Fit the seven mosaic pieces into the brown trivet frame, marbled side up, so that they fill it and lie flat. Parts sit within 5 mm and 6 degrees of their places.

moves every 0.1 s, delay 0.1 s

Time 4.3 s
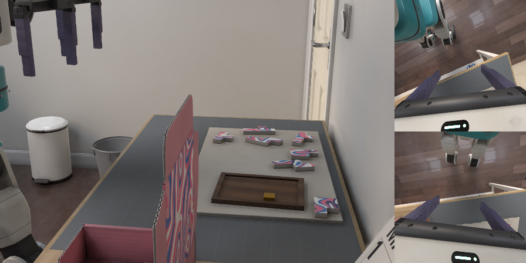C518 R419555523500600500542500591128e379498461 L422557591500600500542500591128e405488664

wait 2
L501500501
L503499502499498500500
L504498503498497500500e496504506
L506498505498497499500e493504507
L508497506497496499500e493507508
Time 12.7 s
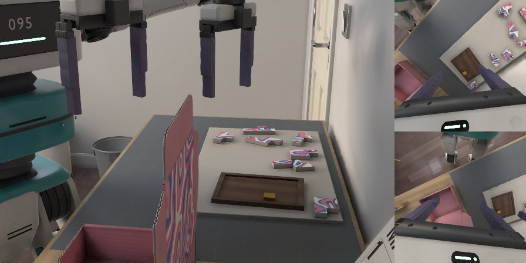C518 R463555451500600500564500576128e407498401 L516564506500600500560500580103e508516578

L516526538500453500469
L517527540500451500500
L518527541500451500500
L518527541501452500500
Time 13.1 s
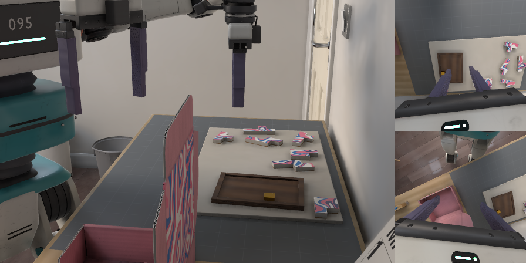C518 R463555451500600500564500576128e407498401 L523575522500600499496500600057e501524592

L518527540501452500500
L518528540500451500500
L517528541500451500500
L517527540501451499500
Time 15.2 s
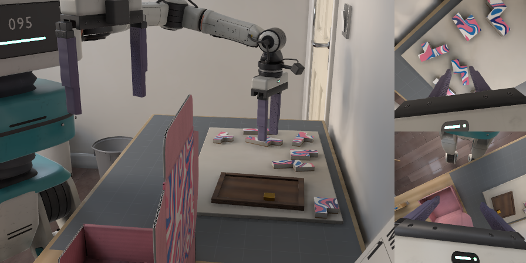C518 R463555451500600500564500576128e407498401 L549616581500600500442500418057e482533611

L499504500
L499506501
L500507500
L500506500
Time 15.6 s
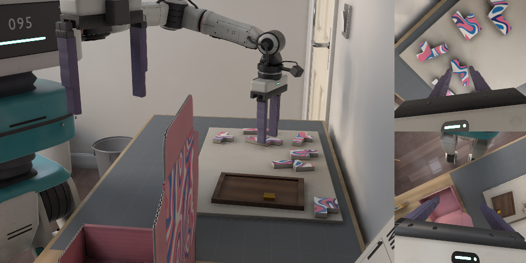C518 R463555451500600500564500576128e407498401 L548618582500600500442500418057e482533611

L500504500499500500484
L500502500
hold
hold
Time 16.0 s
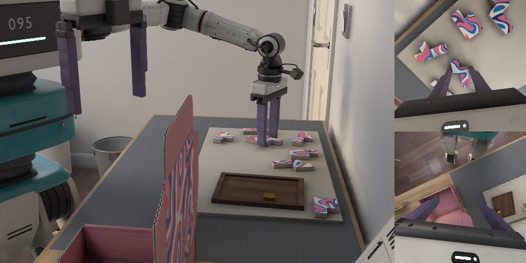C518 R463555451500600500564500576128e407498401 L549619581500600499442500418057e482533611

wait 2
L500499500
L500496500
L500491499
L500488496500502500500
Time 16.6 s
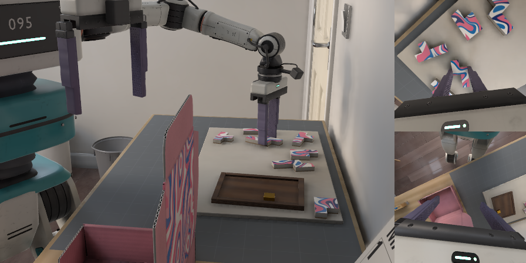C518 R463555451500600500564500576128e407498401 L549619581500600500442500418046e482533611

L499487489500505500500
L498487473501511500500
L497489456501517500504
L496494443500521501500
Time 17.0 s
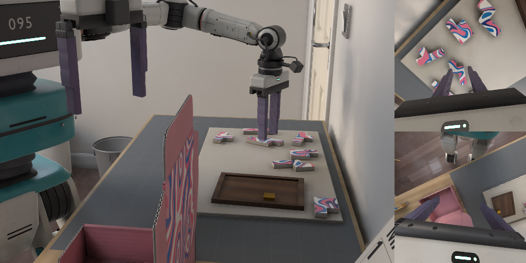C518 R463555451500600500564500576128e407498401 L548614578500600500438500422047e483532610

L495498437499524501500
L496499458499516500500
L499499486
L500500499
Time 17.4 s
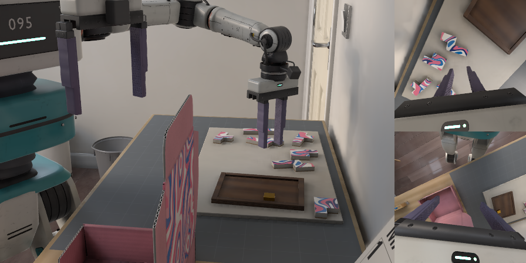C518 R463555451500600500564500576128e407498401 L546611553500600500416500446041e492531603

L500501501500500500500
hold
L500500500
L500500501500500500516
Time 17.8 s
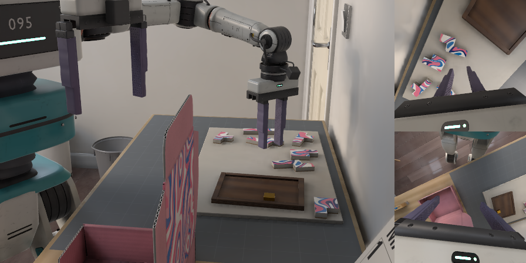C518 R463555451500600500564500576128e407498401 L546611552500600500415500447041e492531602

L501502505500498500500
L501504514500494500500
L502507531500488500500
L504508545500483500500
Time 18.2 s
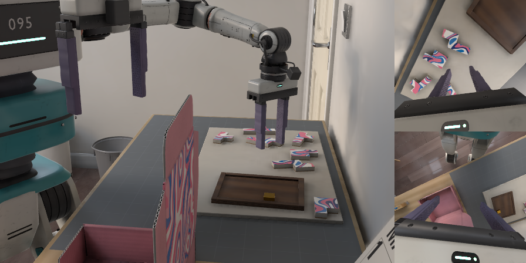C518 R463555451500600500564500576128e407498401 L547612556500600500419500442057e491531603

L505507551500480500500
L505505547500481500500
L503503532500488500500
L502501516500494499500
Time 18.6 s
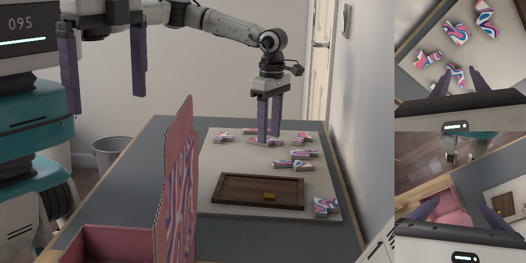C518 R463555451500600500564500576128e407498401 L549615577500600500438500421057e484531610

L501500506
hold
hold
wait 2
L500502501
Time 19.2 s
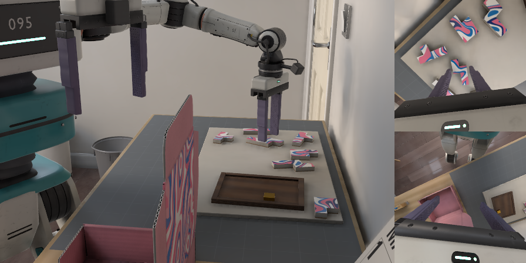C518 R463555451500600500564500576128e407498401 L549615580501600500441500420057e482531611

L500504502500499501500
L500507501
L500509500500500500500
L500507500
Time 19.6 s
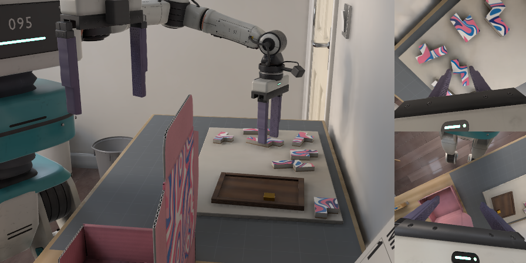C518 R463555451500600500564500576128e407498401 L549618580500600500441500419057e483531610

L500504500500500500484
hold
hold
hold
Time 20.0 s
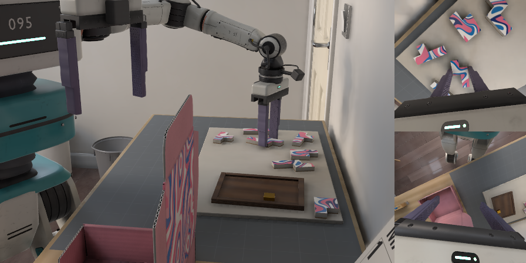C518 R463555451500600500564500576128e407498401 L549619580500600500441500419051e483531610

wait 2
L500499500
L500495500
L500491500
L499489496500502500500
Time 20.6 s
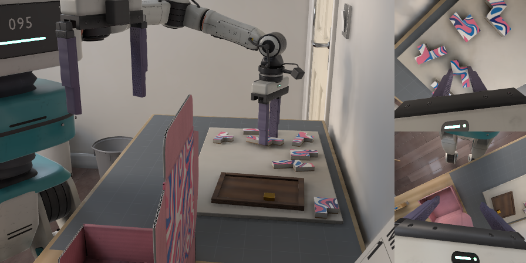C518 R463555451500600500564500576128e407498401 L549618580500600500441500419046e483531610

L499487489500505500500
L498487473500510500500
L496489457500516500500
L496493444500521500500
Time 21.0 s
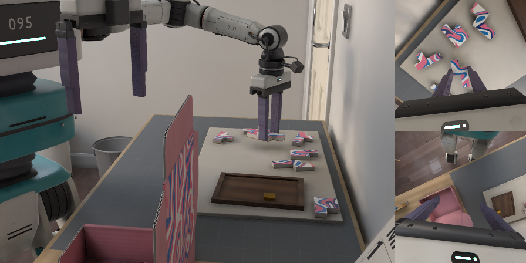C518 R463555451500600500564500576128e407498401 L548612572500600500432500426046e484531610

L495497437500524501500
L495499434500525501500
L495500435500525500500e530497469
Re500499500 L494500435499525500500e528495464
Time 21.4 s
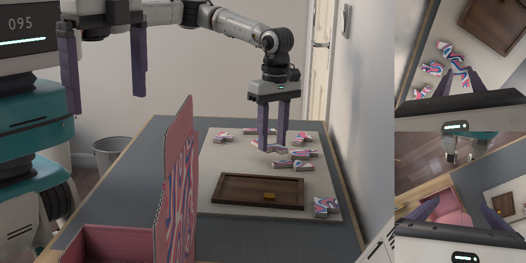C518 R463555451500600500564500576128e407498401 L546611547500600501412500452046e495531600

L494500434499525500500e527495460
L495501435499525500500e526497456
L495503436499525500500e523498453
L496504442499523500500
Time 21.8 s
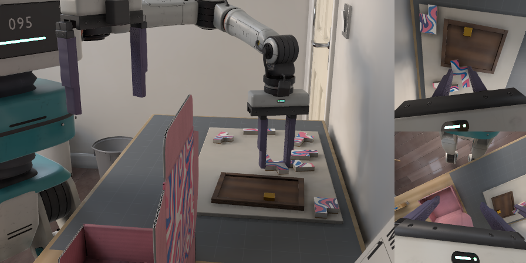C518 R463555451500600500564500576128e407498402 L544612515499600500400499494046e507529582

L496505451500519500500
L497503468499512499500
L499501483499506499500
hold
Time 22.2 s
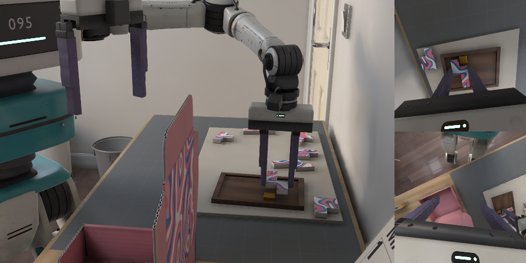C518 R463555451500600500564500576128e407498402 L542613496500600500402500518046e514529564

L500500499
hold
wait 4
L499501501
hold
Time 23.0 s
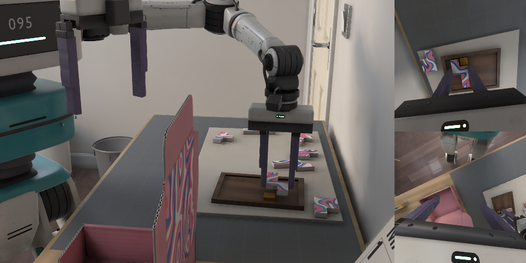C518 R463555451500600500564500576128e407498401 L542613496500600500402500519046e514529563

L499502501
L499503500
L500505500
L500506500
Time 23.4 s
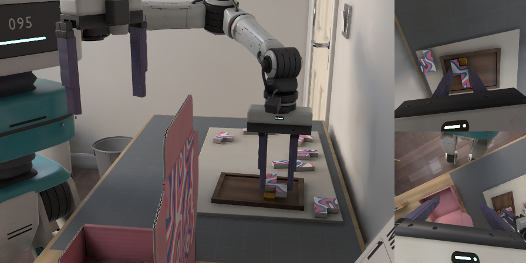C518 R463555451500600500564500576128e407498401 L542615496500600500402500519046e514530563

L500506500
L500505500
L500503499
L499502499
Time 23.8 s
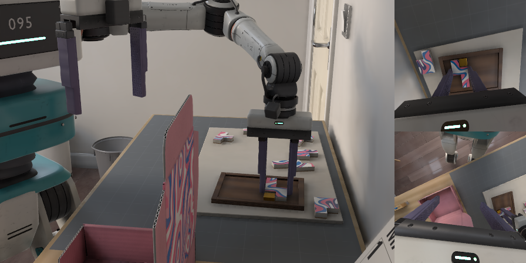C518 R463555451500600500564500576128e407498401 L542617496500600500402500519046e514531563

hold
hold
L500500500
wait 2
L500500500500500500510
L500500500500500500506
hold
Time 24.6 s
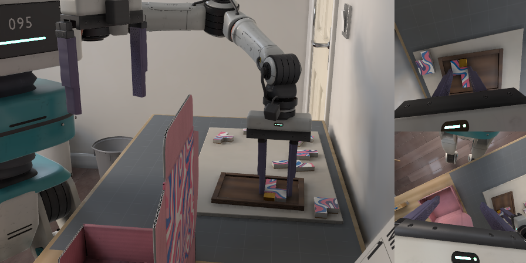C518 R463555451500600500564500576128e407498401 L541618496500600500402500519046e514531563

hold
hold
hold
L500498500
L500493500
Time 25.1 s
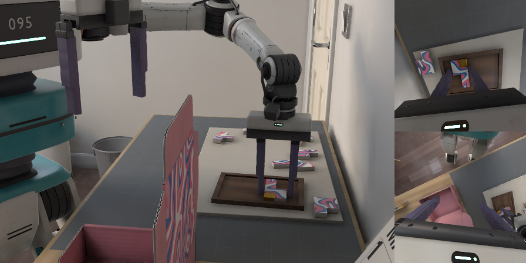C518 R463555451500600500564500576128e407498401 L541618496500600500402500519052e514531563

L500489503
L500488507
L501488520500499500540
L502488538500498500540
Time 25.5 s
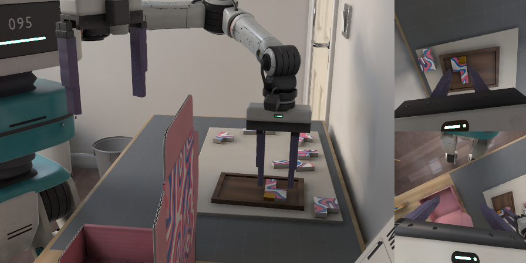C518 R463555451500600500564500576128e407498401 L541614497500600500402500519052e513529565

L503491555500497500540
L503495565500497500540
L502498569500497501540
L502500571500497501527
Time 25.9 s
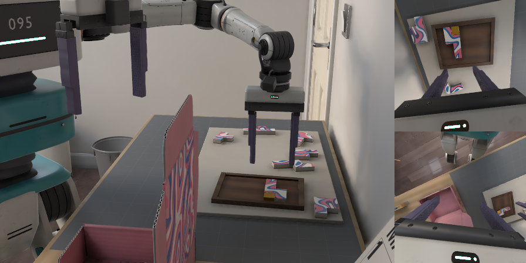C518 R463555451500600500564500576128e407498401 L543610523501600500401501515088e506529584

L503501571501497500500
L503502571501497500500
L503504571501497501500
L503507570501497501500e469504524
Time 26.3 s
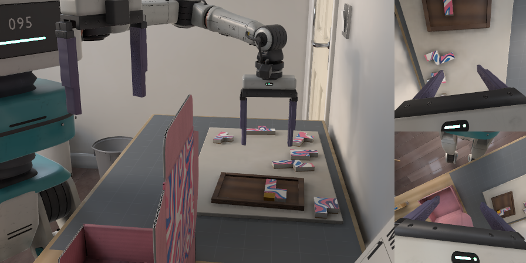C518 R463555451500600500564500576128e407498401 L544610551500600499401501511105e491531604

L503509570501496500500e471505520
L503509571500496500500e474505517
L502508567500497500500e478503513
L502507560501497500500e485503508
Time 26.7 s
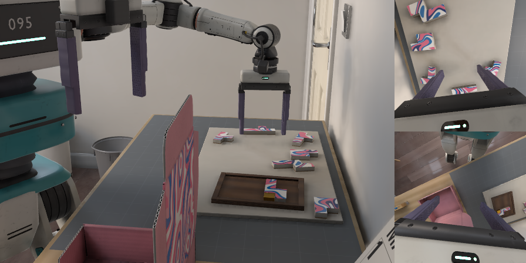C518 R463555451500600500564500576128e407498401 L545614586500600499400500505105e478532613

L502505544
L501502525
L501501511
L501500503
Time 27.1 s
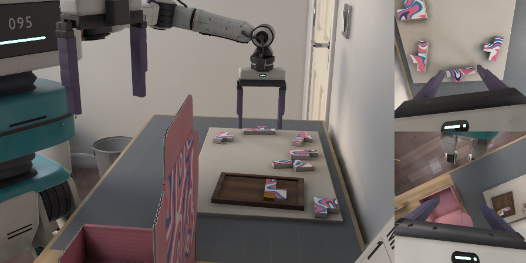C518 R463555451500600500564500576128e407498401 L545616603499600499400499503105e473533616

L500500500
hold
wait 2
L500502500
L500504501
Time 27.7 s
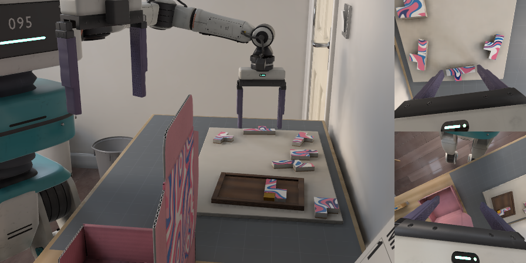C518 R463555451500600500564500576128e407498401 L546616603500600500400500503105e473533616

L500506501
L499508500
L499506500
L500503500500500499485
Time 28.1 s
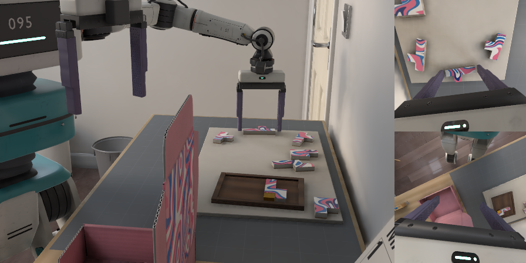C518 R463555451500600500564500576128e407498401 L545618604500600500400500503105e474533616

hold
L500501500
hold
hold
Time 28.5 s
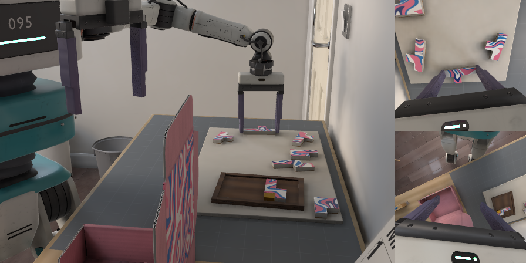C518 R463555451500600500564500576128e407498401 L545619603501600500400501503095e473533616

hold
L500500500
L500496500
L500492499
L500488496500498500500
L501486489500495500500
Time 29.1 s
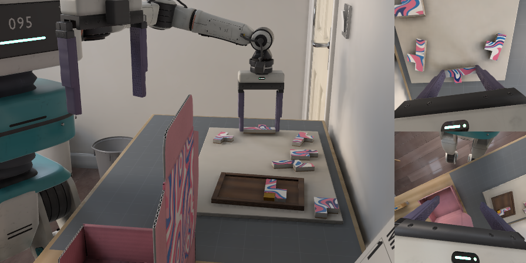C518 R463555451500600500564500576128e407498401 L545617603500600500400500503094e473533616

L502487471500489501500
L503489453500483501500
L504493439500478500500
L503497432500475500500
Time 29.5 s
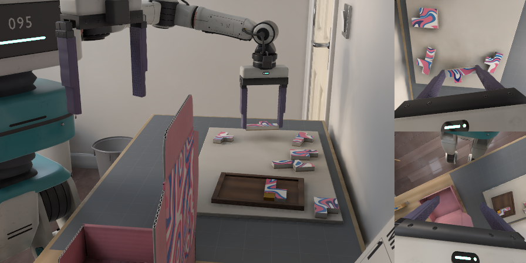C518 R463555451500600500564500576128e407498401 L546612591500600500401500486094e476532614

L504499430500473500500
L504500429499473500500
L504500429499473500500
L504500430500473500500
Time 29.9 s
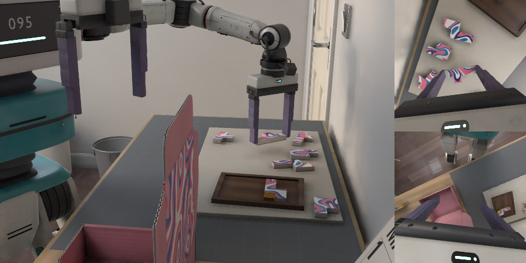C518 R463555451500600500564500576128e407498401 L548611564500600501412500453094e489531605

Re500501500 L504500429500473499500e533495459
L504500429499473499500
L505500430499473499500
L504503432500474500500
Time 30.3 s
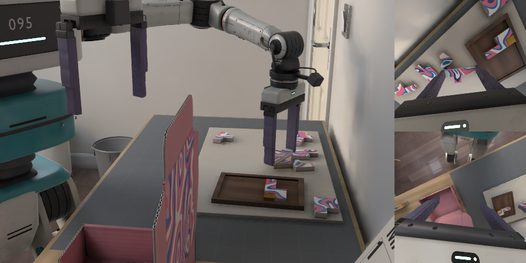C518 R463555451500600500564500576128e407498402 L550611533500600501438501422094e505529586

L503504437499476500500
L503505446499480499500
L502503465499487499500
L501501483500493499500
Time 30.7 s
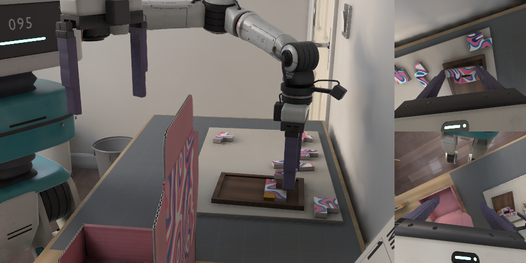C518 R463555451500600500564500576128e407498402 L551613504499600501472500404094e514530563

L501500494
hold
hold
hold
hold
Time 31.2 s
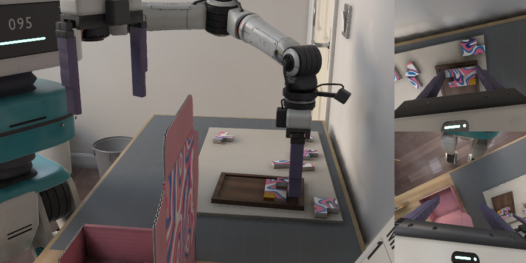C518 R463555451500600500564500576128e407498402 L552613496500600500481500402094e515530559

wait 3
L500501501
L500502500
L500504500
L500505500500501500500
L500506500
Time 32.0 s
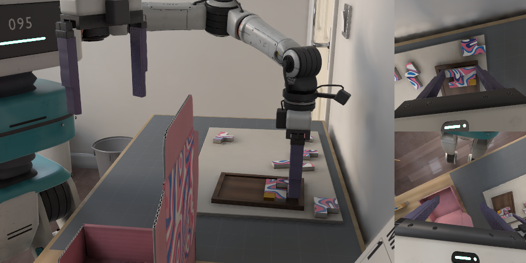C518 R463555451500600500564500576128e407498401 L552614496500600500481500402094e515530559

L500506500
L500506500
L500504500
L500502500
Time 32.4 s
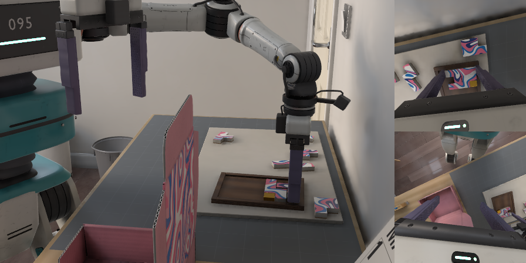C518 R463555451500600500564500576128e407498401 L552617496500600500480500402094e515531559

hold
hold
L500501500500500500510
L500501500500500500506
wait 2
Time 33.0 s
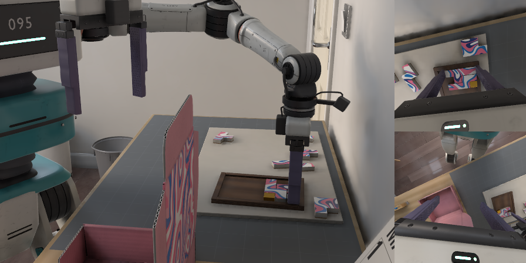C518 R463555451500600500564500576128e407498401 L552617496500600500480500402100e515531559

L500500500
hold
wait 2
L500498500
L500493500
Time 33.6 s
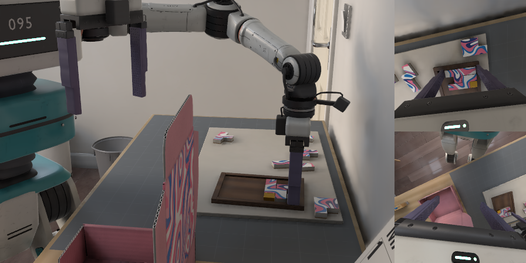C518 R463555451500600500564500576128e407498401 L552618496500600500480500402100e515532559

L501489502
L502487507
L504488520500501501505
L508488538500503501500e493493529
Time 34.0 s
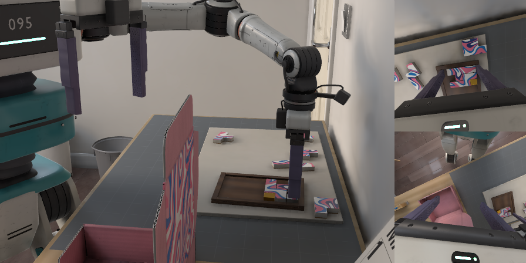C518 R463555451500600500564500576128e407498401 L552613498500600500480500402100e514530561

L512491554499504500500e488494540
L514496564500504500500
L514499569500505500500
L515500570500505500500
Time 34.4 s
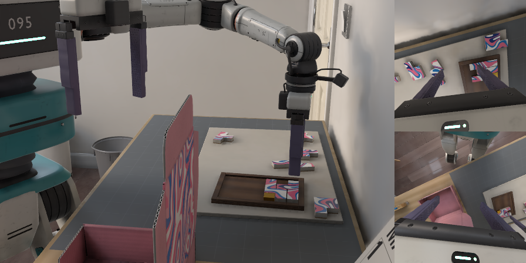C518 R463555451500600500564500576128e407498401 L557610520500600500475500403105e510528577

L515504570501505500500
L516508570501505500500
L516509571500504500500
L515508571500504500500
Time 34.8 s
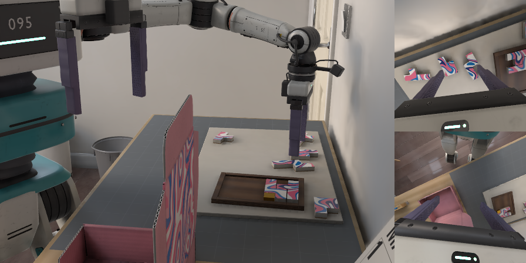C518 R463555451500600500564500576128e407498401 L563611551500600500467500406105e501530591

L514508566501505500500
L513507558501505500500
L510505543
L506502525501502499500
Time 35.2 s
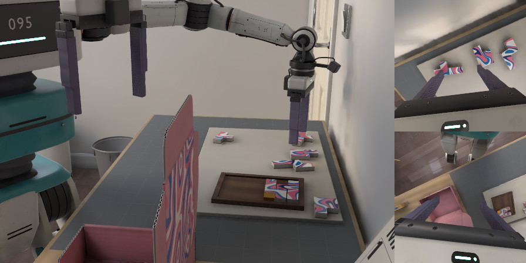C518 R463555451500600500564500576128e407498401 L570615580499600499461499408105e498531596

L503501511
hold
hold
hold
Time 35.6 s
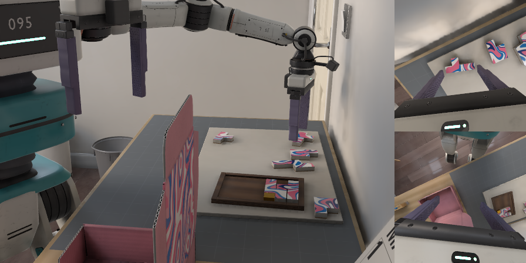C518 R463555451500600500564500576128e407498401 L571615587500600500459500409105e498532596

hold
hold
L500502500
L500504500500499500500
L500507500
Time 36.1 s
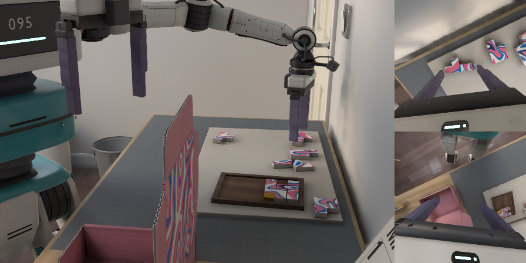C518 R463555451500600500564500576128e407498401 L571616587500600500459500409105e498532596

L501508500
L500506500
L500504500500500500484
hold
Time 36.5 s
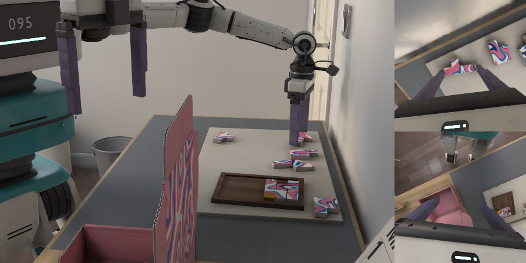C518 R463555451500600500564500576128e407498401 L571619587500600500460500408105e499532595

hold
hold
L500499500
L500495500
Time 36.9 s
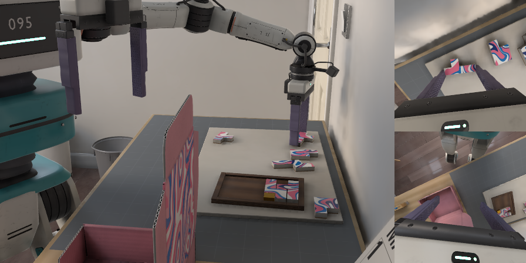C518 R463555451500600500564500576128e407498401 L571619587500600500460500408094e499532595

L500491499
L498488495500502500500
L495487489500506500500
L490487472500515500500
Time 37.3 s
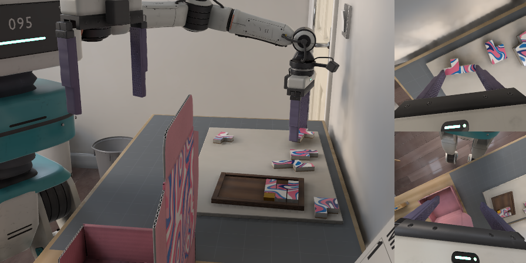C518 R463555451500600500564500576128e407498401 L571615586500600500458500409094e498532596

L484489455500524501500
L480493442500531501500
L477497434499535501500
Re500500500 L476499432499536501500e509496489
